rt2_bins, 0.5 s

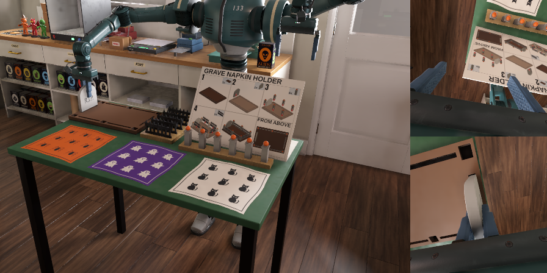R 406 -547 91, -1 -1 -100, 1 -100 1, 14. L 374 371 374, 0 0 -100, 0 -100 0, 110. Base. Camera 1627 620 634, -82 -38 -42, -43 90 2

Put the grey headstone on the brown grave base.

0 130 129 120 129 127 128 254 128 128 128 128 128 128 0 128 128 128
